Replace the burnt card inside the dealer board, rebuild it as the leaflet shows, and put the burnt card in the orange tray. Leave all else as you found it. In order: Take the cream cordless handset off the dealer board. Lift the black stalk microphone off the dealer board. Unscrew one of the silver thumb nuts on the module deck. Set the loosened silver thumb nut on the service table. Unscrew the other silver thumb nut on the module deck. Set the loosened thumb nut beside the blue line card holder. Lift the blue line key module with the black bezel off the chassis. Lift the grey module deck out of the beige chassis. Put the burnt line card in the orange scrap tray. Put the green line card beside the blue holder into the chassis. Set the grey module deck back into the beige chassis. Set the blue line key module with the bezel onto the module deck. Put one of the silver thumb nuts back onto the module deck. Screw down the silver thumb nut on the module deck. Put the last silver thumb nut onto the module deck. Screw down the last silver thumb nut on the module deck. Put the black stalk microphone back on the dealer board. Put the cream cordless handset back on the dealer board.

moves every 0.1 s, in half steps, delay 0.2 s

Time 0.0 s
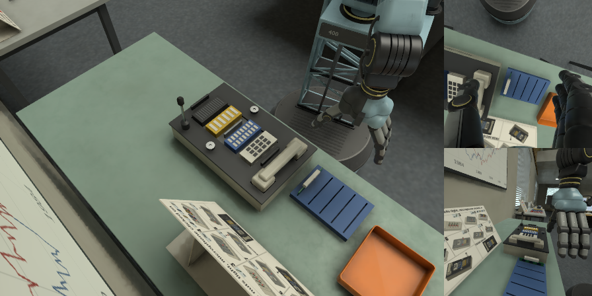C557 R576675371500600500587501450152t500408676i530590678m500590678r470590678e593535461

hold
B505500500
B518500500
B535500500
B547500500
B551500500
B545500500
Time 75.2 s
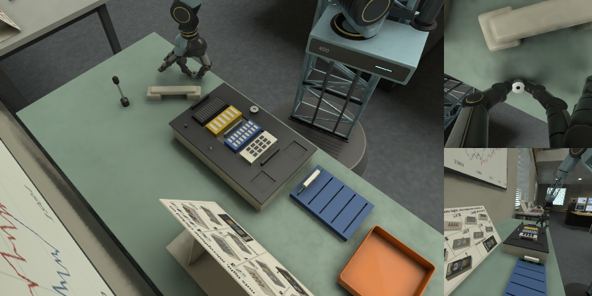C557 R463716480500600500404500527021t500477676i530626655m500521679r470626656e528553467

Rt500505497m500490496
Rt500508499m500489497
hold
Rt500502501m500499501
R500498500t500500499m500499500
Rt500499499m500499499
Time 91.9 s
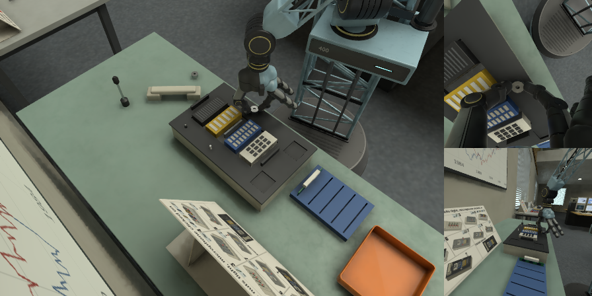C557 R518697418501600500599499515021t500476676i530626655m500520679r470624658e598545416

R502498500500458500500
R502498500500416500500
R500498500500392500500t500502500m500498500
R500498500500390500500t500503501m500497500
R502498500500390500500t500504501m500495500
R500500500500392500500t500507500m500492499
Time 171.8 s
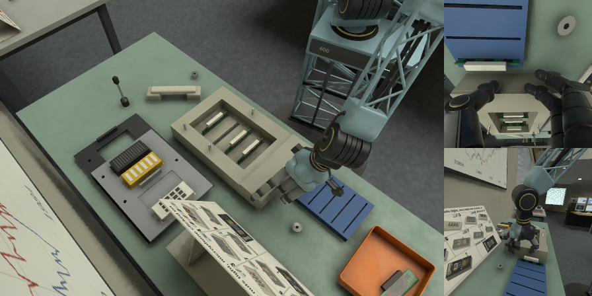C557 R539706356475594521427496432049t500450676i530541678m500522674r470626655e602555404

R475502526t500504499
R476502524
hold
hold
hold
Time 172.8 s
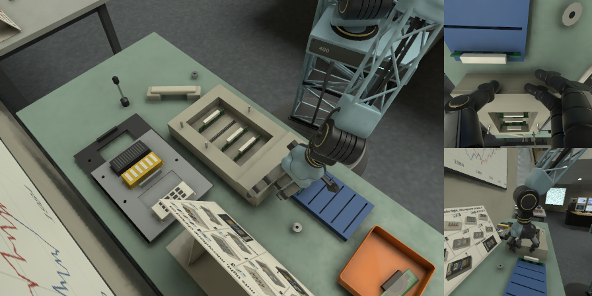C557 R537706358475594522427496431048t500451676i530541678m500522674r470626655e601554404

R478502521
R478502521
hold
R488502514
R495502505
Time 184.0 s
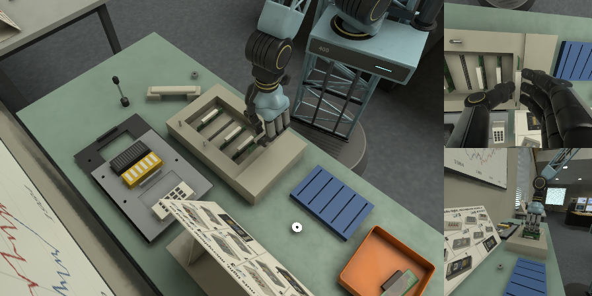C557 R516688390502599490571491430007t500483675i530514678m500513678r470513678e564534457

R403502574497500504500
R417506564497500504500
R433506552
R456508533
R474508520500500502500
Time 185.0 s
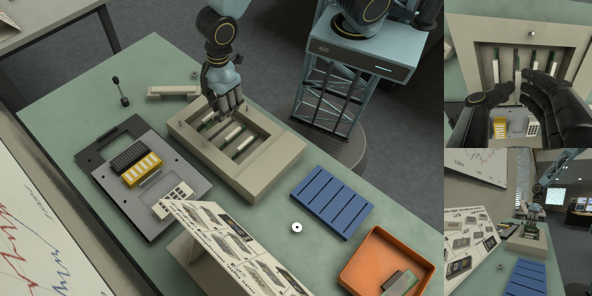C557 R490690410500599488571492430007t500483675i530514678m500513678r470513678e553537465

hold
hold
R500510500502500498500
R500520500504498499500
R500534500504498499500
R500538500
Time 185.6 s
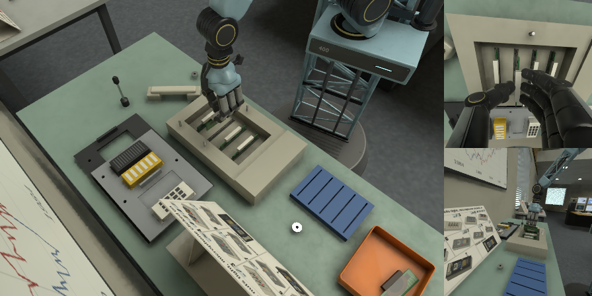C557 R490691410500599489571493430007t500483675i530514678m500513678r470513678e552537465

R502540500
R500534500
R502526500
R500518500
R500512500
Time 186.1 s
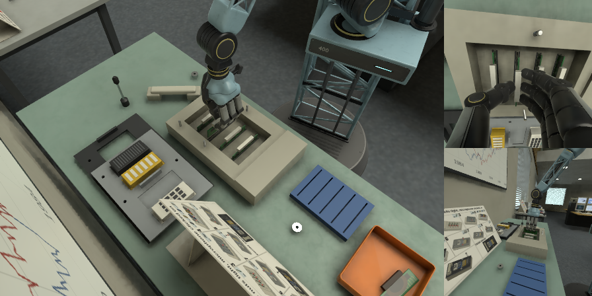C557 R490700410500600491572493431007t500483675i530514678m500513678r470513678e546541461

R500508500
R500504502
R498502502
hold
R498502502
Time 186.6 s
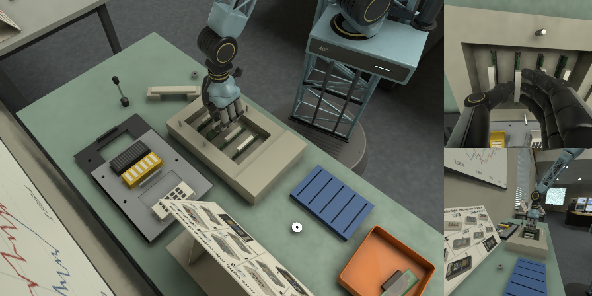C557 R490703410500600491572493431007t500483675i530514678m500513678r470513678e544542460

hold
R499502504
R501502504
R505502505r500494498
R508500503
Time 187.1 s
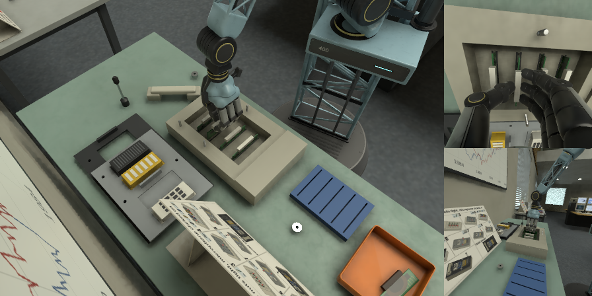C557 R489703410500600491572493431007t500483675i530514678m500513678r470513678e544543460

R506500503502500498500
R502504500505500495500
R496506497507500493500
R496508497509500491500
R496506497509500491500
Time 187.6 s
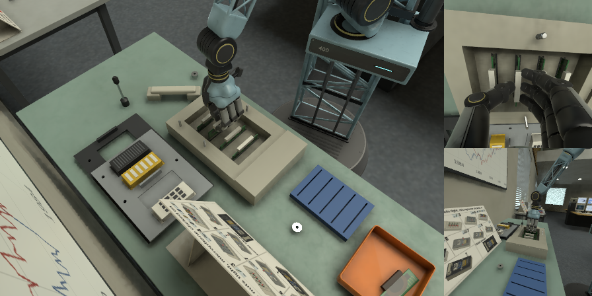C557 R490704411503600493572493431007t500483675i530514678m500513678r470513678e543544459

R498506498
hold
hold
hold
R500504500
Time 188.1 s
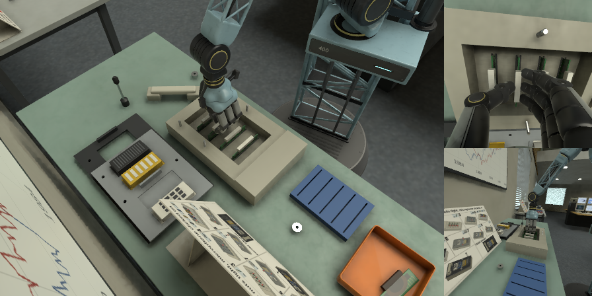C557 R489705410507600497571493430007t500483675i530514678m500514678r470513678e541546456

R500508500
R500510498
R500510500
R500506500
R500504500
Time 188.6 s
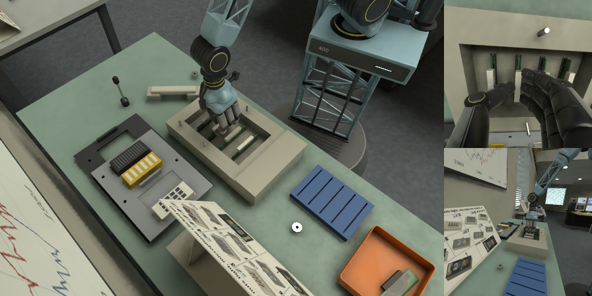C557 R489707410507600497571493430007t500483675i530514678m500514678r470513678e540547456

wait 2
Rt500510496i500494498m500495498r500495498
Rt500503499i500498500m500498500r500498500
R500500500t500499500i500501500m500501500r500501500
R500498500
R500492500t500499500i500501500m500501500r500501500
R500482500i500501500m500501500r500501500
R500464500t500497500i500503500m500503500r500503500
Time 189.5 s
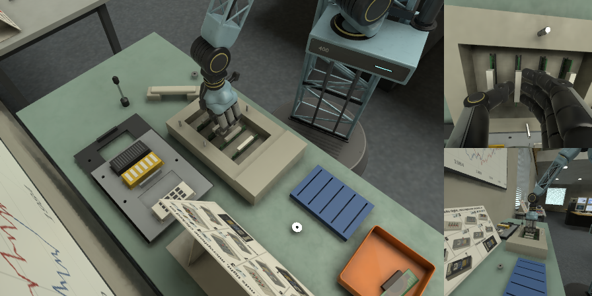C557 R489707410507600497571493430010t500482676i530515678m500515678r470515678e540546456

R500448500t500493500i500506500m500507500r500507500
R500440500i500506500
R500444500t500496500r500505500
R500458500
R500472500
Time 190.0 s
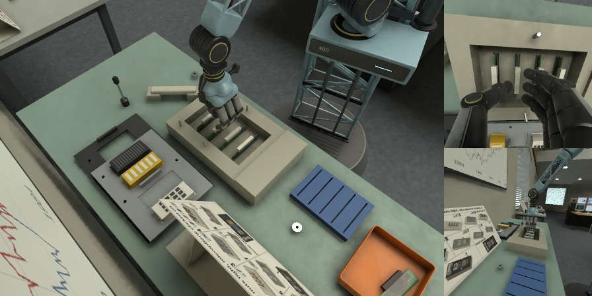C557 R490696410506600497571493430022t500476676i530521678m500521678r470521678e547541460

R498486500
hold
R500500500
hold
hold
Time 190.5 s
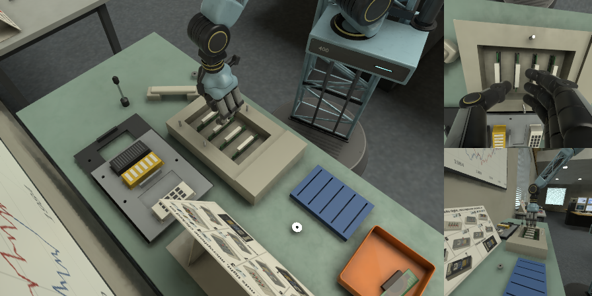C557 R489691410507600497571493430024t500475676i530522678m500522678r470522678e549540461

Rt500497501i500506502m500504501r500505502
Rt500480506i500521504m500520505r500521504
Rt500456506i500558502m500544505r500558503
Rt500441501i500581488m500558500r500581488
Rt500452496i500572480m500549495r500571480
Ri500542481r500542481
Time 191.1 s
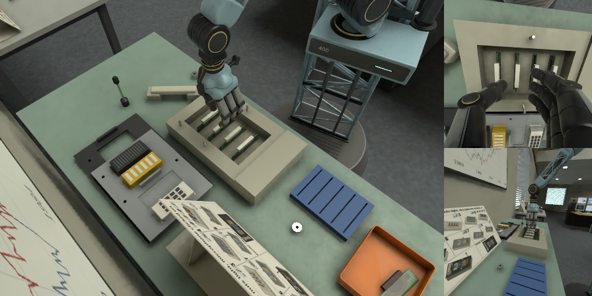C557 R489691410507600497571493430078t500450682i530559684m500551684r470559685e549540461

Rt500483494m500512496r500518489
Ri500513490r500512491
Rt500494498r500510492
R496500497500504502500t500501499i500508494m500497500
R489500490500510502500t500506500m500493500
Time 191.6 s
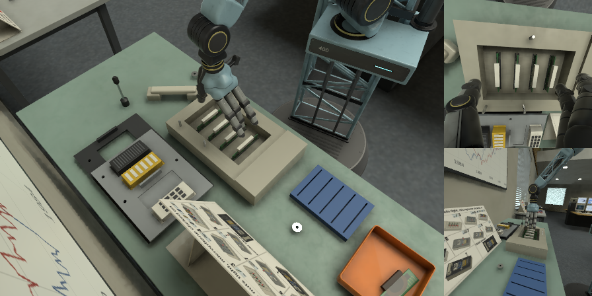C557 R489691410507600497571493430152t500410677i530617663m500590678r470617663e549540461

R476500476499522504500t500510500m500490500
R460502461501534504500t500510500m500490500
R442504444503550509500t500510500m500490500
R427504427504566511500t500508500m500490500
R414504415504576513500t500507499m500489499
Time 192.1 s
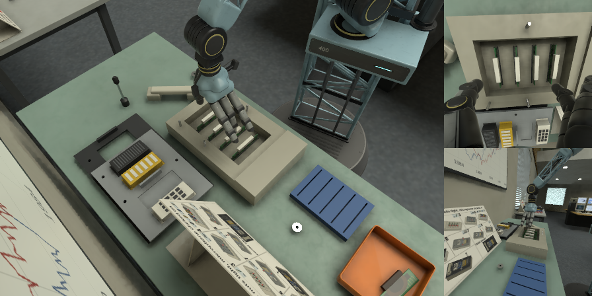C557 R483691405504600497557495418136t500419676i530625657m500578679r470625657e547543455

R407504408504580515500t500506499m500489499
R403506407504582515500t500506500m500489500e491562389
R404504406504584515500t500507500m500490500
R406506406503582517500t500508500m500494500
R409508410505578517500t500509500m500495500
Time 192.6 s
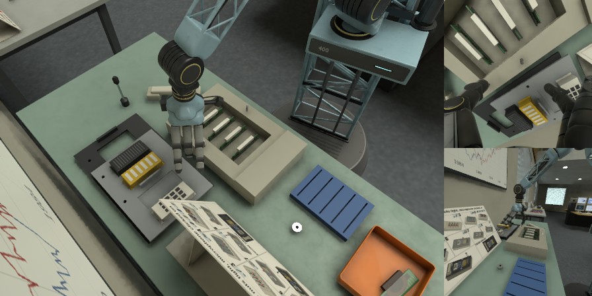C557 R461692383493600502493502400110t500429676i530625657m500562678r470625657e543557430

R416510418504572515500t500509500m500495500
R428514430502560512500t500509500
R443518448502546511500t500498500
R465520468501528508500t500502500i500498502m500491500r500497502
R483518481499516504500t500499499i500499500m500499500r500500499
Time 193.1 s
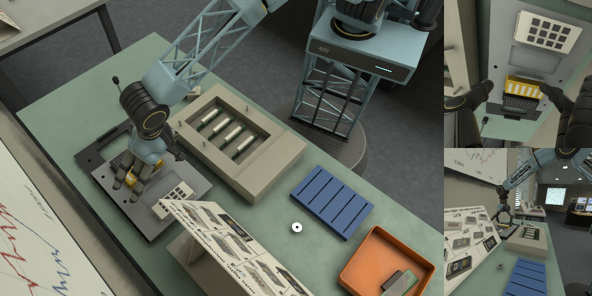C557 R440694363487598513436501424091t500440676i530625657m500554678r470625657e537580408

R493510495t500504499m500501500r500501499
Rt500505500i500501499
R500502500500498502500
Ri500503497
Ri500505496
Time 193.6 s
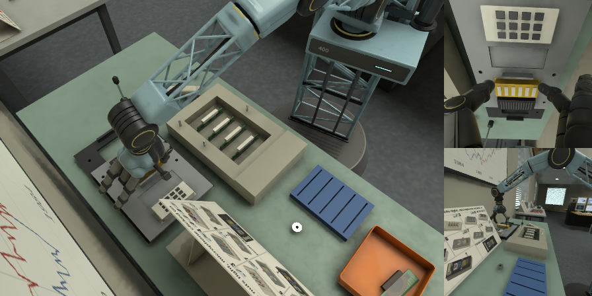C557 R436697360486598515428500431088t500442676i530620661m500553678r470625656e536584405

hold
hold
R500508502
R500520502
R500534502i500502498
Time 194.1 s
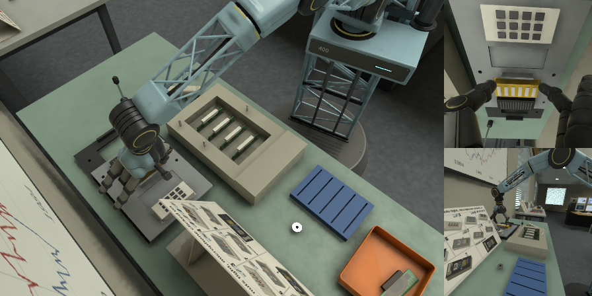C557 R436697360485598515428500430086t500444676i530623658m500553678r470625656e536584405

R500540502
R500534502
R500526500
R500514500
hold
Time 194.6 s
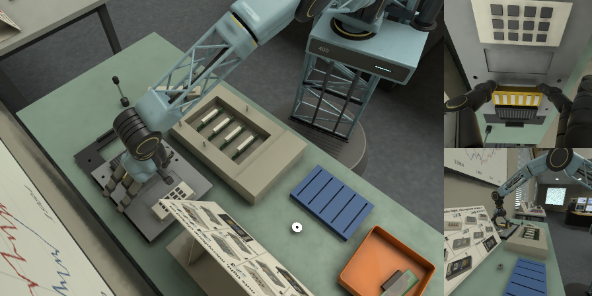C557 R436705360486598515428500430086t500444676i530623658m500553678r470625656e535587404

hold
hold
hold
Rt500503500i500502498m500496500
Rt500504500m500495500
Rt500505500m500495500
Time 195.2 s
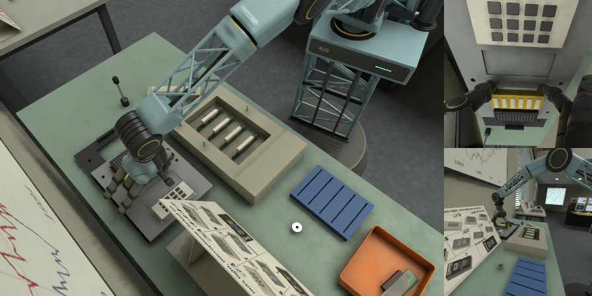C557 R436707360485598515428500430086t500444676i530623659m500553678r470625656e535588404

Rt500504500i500502498m500495500
Rt500505500m500495500
Rt500507499i500502498m500489499r500499501
Rt500523496i500499500m500465492r500494505
Rt500539490i500496503m500444479r500493506
Rt500543488i500493505m500438474r500493506
Rt500545486i500494504m500437472r500492506
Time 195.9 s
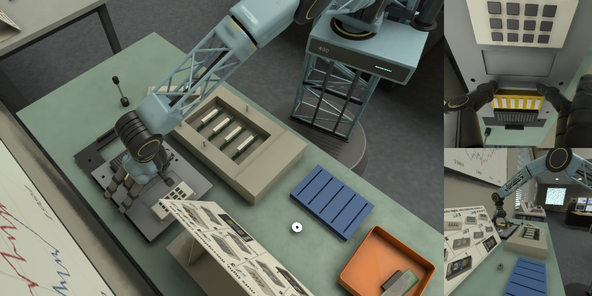C557 R436707360485598515428500430074t500449676i530619662m500546678r470622659e535588404

Ri500496503r500492506
Rt500544487r500492506
Ri500501499r500492505
Rr500492505
Rr500492505
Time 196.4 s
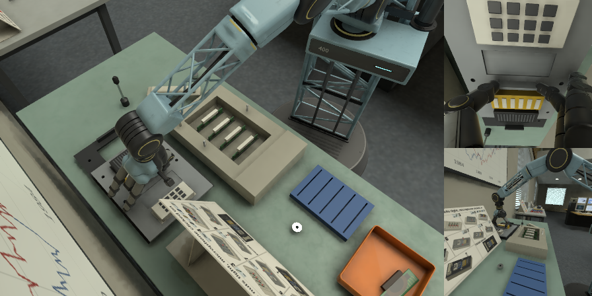C557 R436707360485598514428499430072t500451675i530608670m500546678r470611668e535588404

Rr500492505
hold
hold
hold
hold
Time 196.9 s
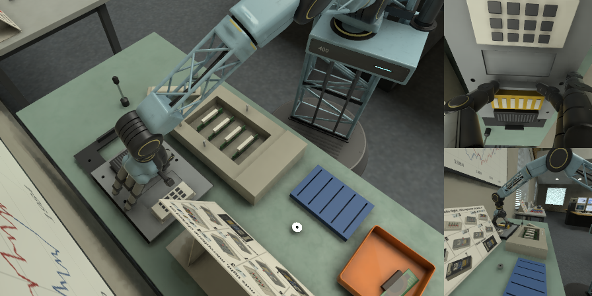C557 R436707360485598514428499430072t500451675i530603673m500546678r470600674e535588404

R500496500
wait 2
Ri500504498r500515490
Rr500521486
Ri500502498r500521486
Ri500497501r500516487
Ri500494503
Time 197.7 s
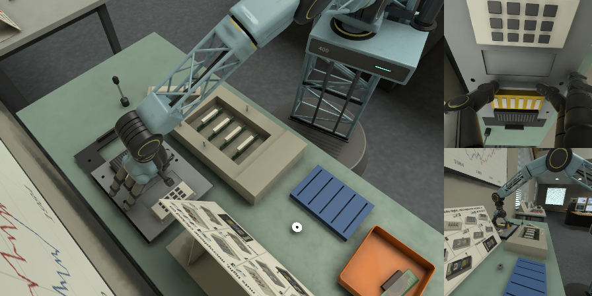C557 R436707360485598514428499430072t500451675i530606672m500546678r470614665e535588404

Ri500490504
Ri500490504r500505495
hold
hold
R500488500
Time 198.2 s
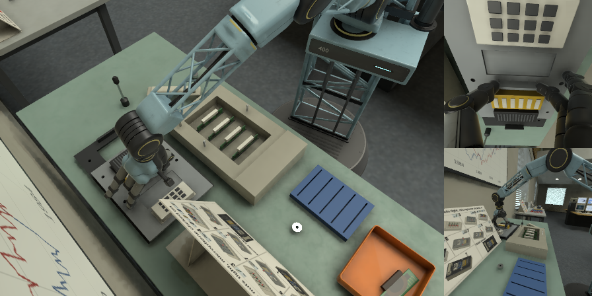C557 R436707360485598514428499430072t500451675i530594677m500546678r470622659e535588404

R500476500
R500456498
R500436500
R500408500
R502392500
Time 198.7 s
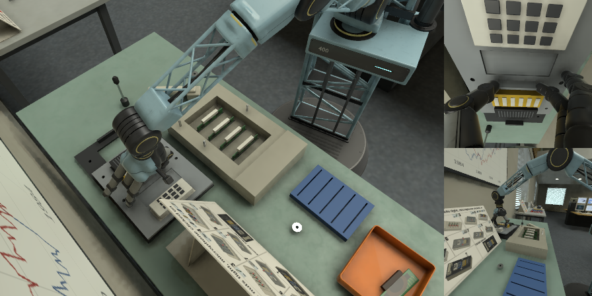C557 R436700360485598514428500430072t500451675i530593677m500546678r470622659e536585405

R502386498i500500501
R502390498i500499501
R500388500
R500388502
R500386500
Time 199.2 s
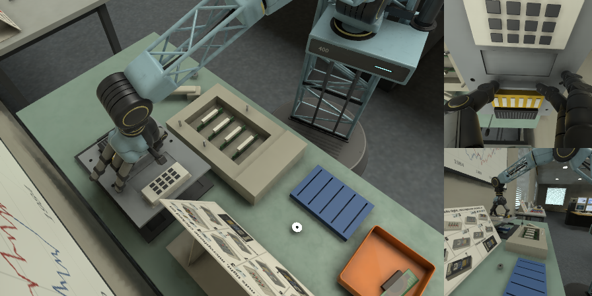C557 R436676360485598514428499430072t500451675i530593677m500546678r470622659e539577409

R502390500
R509396506502498500500
R520408513
R536432526502500500500
R552458539504500503500
